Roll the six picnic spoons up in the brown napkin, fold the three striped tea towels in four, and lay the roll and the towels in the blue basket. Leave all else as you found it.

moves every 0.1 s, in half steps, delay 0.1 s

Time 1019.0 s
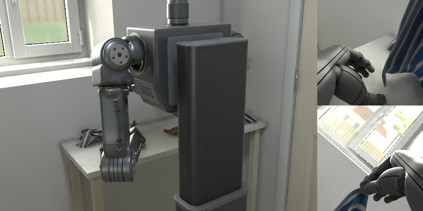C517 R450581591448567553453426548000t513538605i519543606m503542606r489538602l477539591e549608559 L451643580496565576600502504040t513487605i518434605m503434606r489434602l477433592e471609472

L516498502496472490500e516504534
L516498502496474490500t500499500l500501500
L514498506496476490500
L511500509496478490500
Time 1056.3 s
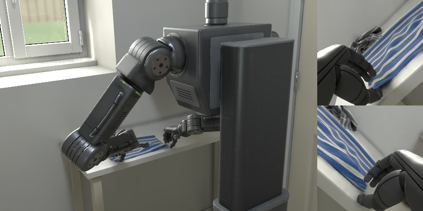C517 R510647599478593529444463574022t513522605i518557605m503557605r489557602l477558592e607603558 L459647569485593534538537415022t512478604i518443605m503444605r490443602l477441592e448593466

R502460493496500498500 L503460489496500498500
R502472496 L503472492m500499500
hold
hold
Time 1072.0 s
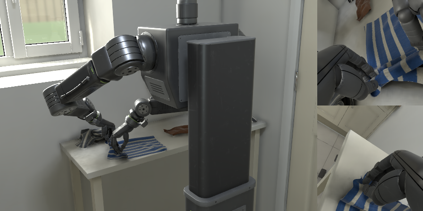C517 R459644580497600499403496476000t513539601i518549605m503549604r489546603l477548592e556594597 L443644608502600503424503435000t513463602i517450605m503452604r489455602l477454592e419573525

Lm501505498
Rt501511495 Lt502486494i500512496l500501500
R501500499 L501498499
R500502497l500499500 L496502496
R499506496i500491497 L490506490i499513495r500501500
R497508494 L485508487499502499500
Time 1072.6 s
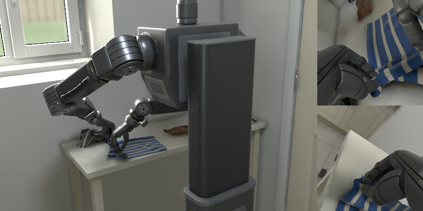C517 R459644580497600499403497476000t513539601i518549605m504549604r489546603l477548592e556594597 L443644608502600503424503435000t513463602i519450606m504452605r489456602l477455592e419573525

R499508493501500501500 L485510487
R499508493i499491497 L483510488
R500510494t501512495 L483510488
R499510496r500499499 L485510490
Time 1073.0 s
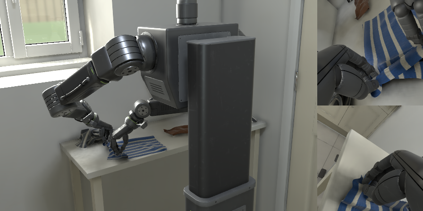C517 R458646579496600499403496476000t514539601i518549605m504549604r489546603l477547592e555595596 L440646606503600502423504436000t514463602i519450606m504452605r489457602l477455592e419574524

R499512496m500495499 L488514490
R499512493i499490496m500495498 L490518493
R500514494r501498500l500499500 L493518493
R502510496t501512494r501497500 L496512496
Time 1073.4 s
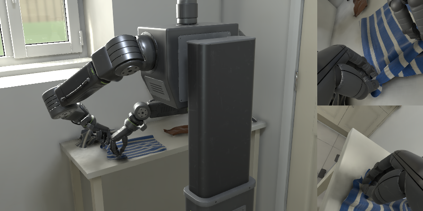C517 R458648578496600499403496476000t514539602i518549605m504549605r489547603l477547592e555595595 L438649604503600502423504436000t514463602i519450606m504452605r489457602l477455592e419575523

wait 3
Rt501511495
R503498497i500491497m500495498
Rt501506498i500493498m500496499r500499499l500501500
R503496497t500496501i500498500m500500499r500503499l500505500
Rt499489502i500502500m500502500r500505499
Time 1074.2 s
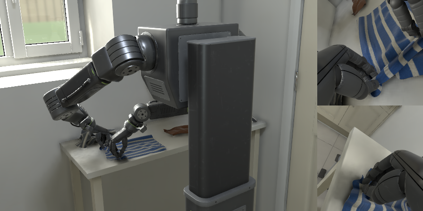C517 R458649578496600499403496476000t513539602i518549605m503549605r489547603l477546592e554595595 L437650604503600502423504436000t514463602i519450606m504452605r489457602l477455592e420576523

Rt499489502l500505500
Rt500489502i500505500m500504501r500505499l500505500
R501496499t500495501r500502500
R501492499t500495500i500505500m500505500r500505500l500506500
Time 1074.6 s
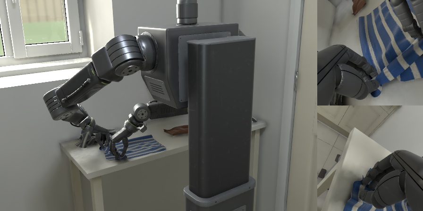C517 R458649578496600499403496476011t512528604i518551605m503551605r489552602l477552592e554595595 L437650604503600502423504436000t514463602i519450606m504452605r489457602l477455592e420576523

R500488497t500498500i500502500m500502500r500502500l500503500
R499484496t500494500i500506500m500506500r500506500l500506500
R496484496t500498500i500502500m500502500r500502500l500502500
R496482496t500493500i500507500m500507500r500507500l500507500
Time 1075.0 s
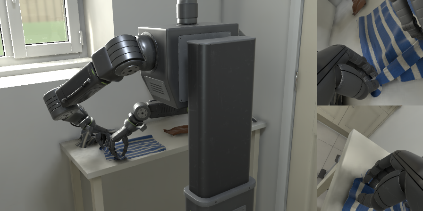C517 R457648577496600499403496476020t513523605i518556605m503556605r489557602l477558592e554595595 L437650604503600502423504436000t514463602i519450606m504452605r489457602l477455592e420576523

R496484496r500505500
hold
R501494499
hold
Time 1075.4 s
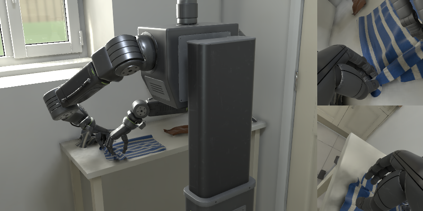C517 R457645577496600499403496476033t512517605i518562605m503562605r489563602l477564592e554595595 L437650604503600502423504436000t514463602i519450606m504452605r489457602l477455592e420576523

hold
R501498499
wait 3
R501498499
hold
hold
R496498501503494492500
R490500504505490485500
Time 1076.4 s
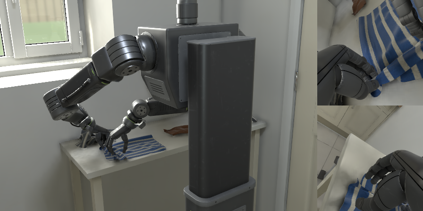C517 R457645577496600499403496476034t512516605i518563605m503563605r489563602l477565592e554595595 L437650604503600502423504436000t514463602i519450606m504452605r489457602l477455592e420576523

R483500505506486478500
R483500505508484476500
R483500505508484476500
R484500507508484476500
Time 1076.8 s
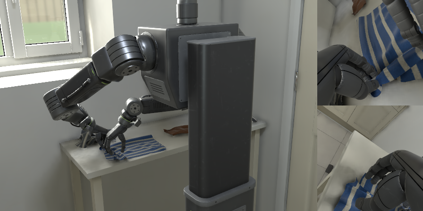C517 R454645578507600503405508469034t512516605i518563605m503563605r489563602l477565592e546592597 L437650604503600502423504436000t514463602i519450606m504452605r489457602l477455592e420576523

R484502507508486479500
R487502507506488480500
R493508504505492487500
R499514501
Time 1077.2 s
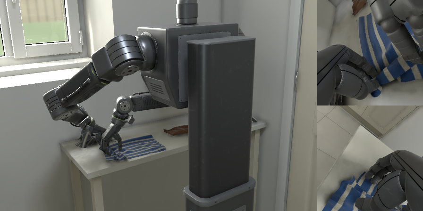C517 R452646579520598508410522462034t512516605i518563605m503563605r489563602l477565592e536587596 L437650604503600502423504436000t514463602i519450606m504452605r489457602l477455592e420576523

R501518499
R504518499
hold
R503506500
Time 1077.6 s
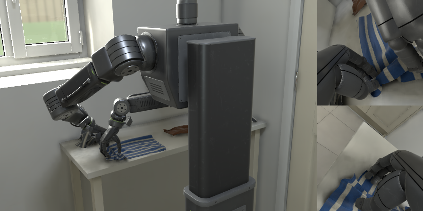C517 R451648579523597510412525460034t512516605i518563605m503563605r489563602l477565592e534587595 L437650604503600502423504436000t514463602i519450606m504452605r489457602l477455592e420576523

hold
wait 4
R503500500
R503502500
R504504499
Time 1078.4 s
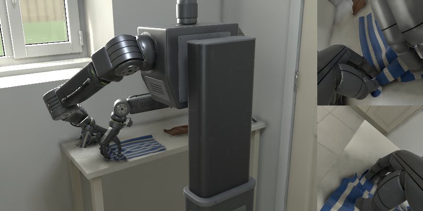C517 R452649580523597510412525460034t512516605i518563605m503563605r489563602l477565592e534588595 L437650604503600502423504436000t514463602i519450606m504452605r489457602l477455592e420576523

hold
R504502499
R503504500
R503502500
R506502497
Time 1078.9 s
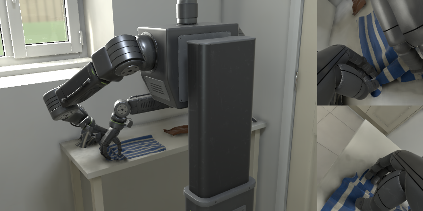C517 R452650579522597510411524460033t512516605i518562605m503562605r489563602l477565592e534588594 L437650604503600502423504436000t514463602i519450606m504452605r489457602l477455592e420576523

R509502495i500500501
R510502490
R512502489i500501501
R512502489
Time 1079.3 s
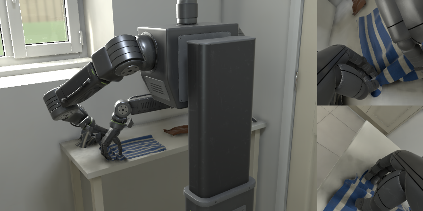C517 R452650578522597510411524460033t512516605i518561605m503562605r489563602l477565592e535588594 L437650604503600502423504436000t514463602i519450606m504452605r489457602l477455592e420576523

R510502490
R510502490i500503500
R512502489
R512502489
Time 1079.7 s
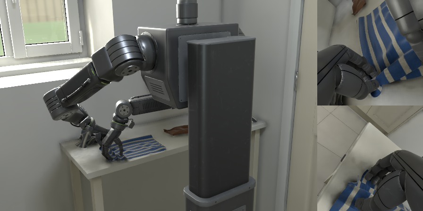C517 R454650577522597510411524461033t512516605i517561605m503562605r489563602l477565592e536589594 L437650604503600502423504436000t514463602i519450606m504452605r489457602l477455592e420576523

R512502489i501503500
R509502492
hold
hold
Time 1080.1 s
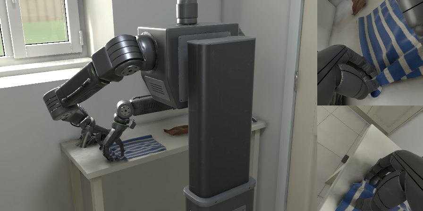C517 R455650576522597510411524461034t512516605i517563605m503562605r489563602l477565592e537589594 L437650604503600502423504436000t514463602i519450606m504452605r489457602l477455592e420576523

hold
Ri501502501
R504502499500500500500t500501500r500499500l500499500
R504502499497500506500i501500500
R504504499494500511500r500498500
R506504500492500518500i501499500m500499500r500499500
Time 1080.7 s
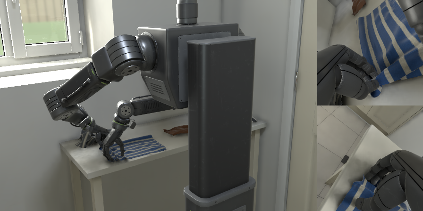C517 R455650576521597509411523461033t512517605i517562605m503562605r489563602l477564592e538590595 L437650604503600502423504436000t514463602i519450606m504452605r489457602l477455592e420576523

R506504500491500520500t500501500i500499500m500498500r500499500
R506504500491500520500t500506499i500498500m500499500r500495500l500495500
R504504499491500520500t500502500m500499500r500499500l500500499
R504504499491500520500t500507499i500497500m500498500r500495500l500495499
